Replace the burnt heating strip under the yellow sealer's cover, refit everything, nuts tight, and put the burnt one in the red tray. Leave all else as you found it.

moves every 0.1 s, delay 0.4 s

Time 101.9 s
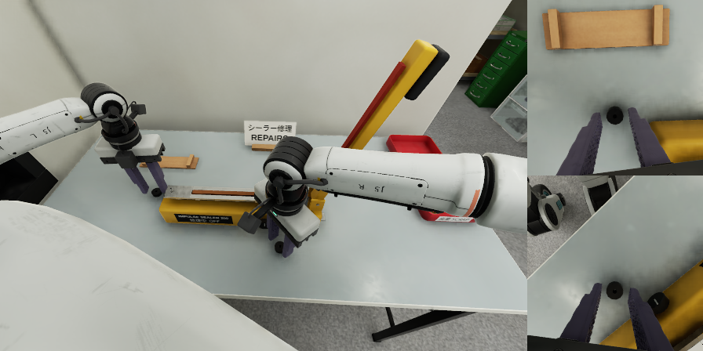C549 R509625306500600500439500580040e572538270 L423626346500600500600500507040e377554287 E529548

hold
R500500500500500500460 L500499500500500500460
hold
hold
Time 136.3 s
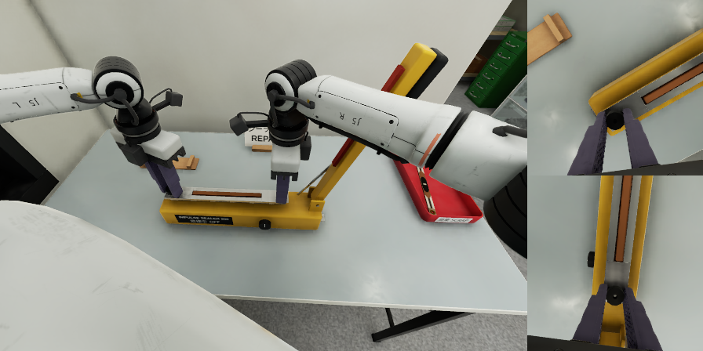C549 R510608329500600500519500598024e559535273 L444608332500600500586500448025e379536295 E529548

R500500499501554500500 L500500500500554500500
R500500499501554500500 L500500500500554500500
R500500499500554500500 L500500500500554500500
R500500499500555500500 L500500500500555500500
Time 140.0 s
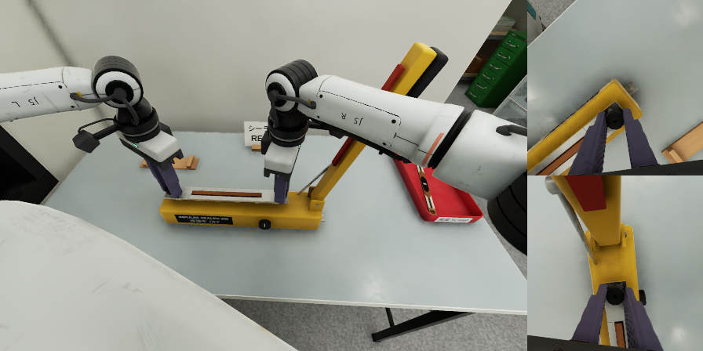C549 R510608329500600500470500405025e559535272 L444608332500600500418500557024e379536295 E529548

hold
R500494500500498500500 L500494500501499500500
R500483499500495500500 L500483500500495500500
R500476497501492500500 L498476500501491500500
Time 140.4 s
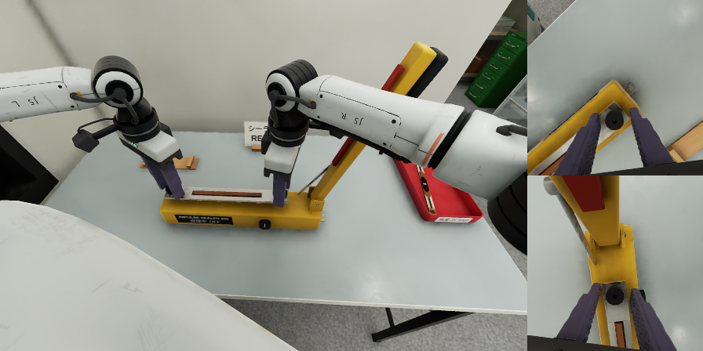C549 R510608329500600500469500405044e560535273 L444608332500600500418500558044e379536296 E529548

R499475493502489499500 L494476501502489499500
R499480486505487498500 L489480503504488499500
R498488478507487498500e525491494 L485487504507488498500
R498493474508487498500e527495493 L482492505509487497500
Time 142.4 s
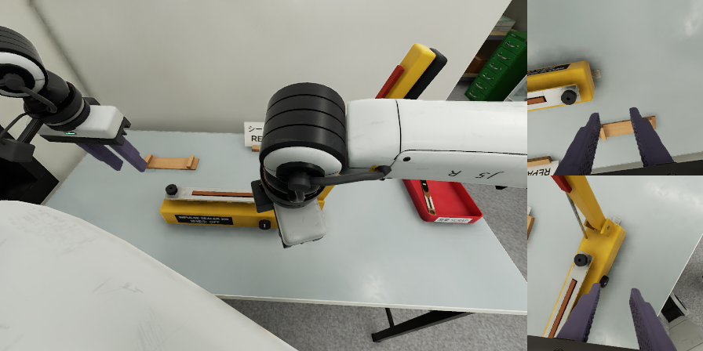C549 R507592303501595530523529407044e580522266 L425592337501596529400499507044e377498267 E529548

hold
hold
hold
hold
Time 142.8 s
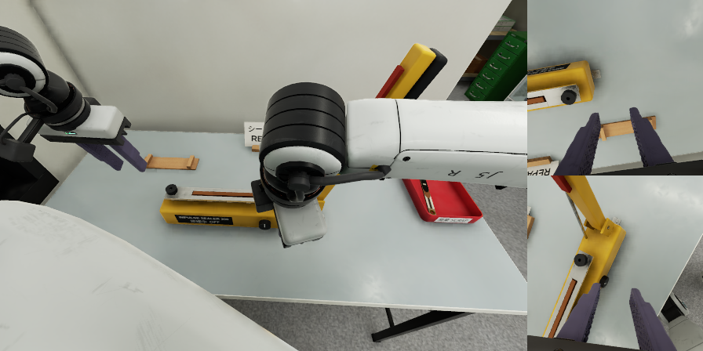C549 R507592303501596530523529407044e580522266 L425592337501596529400499507044e377499267 E529548

hold
hold
hold
hold
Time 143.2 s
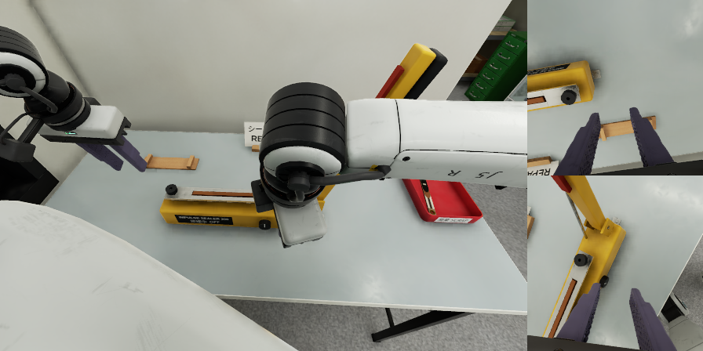C549 R507592303501596530523529407044e580522266 L425592337501596529400499507044e377499267 E529548

done
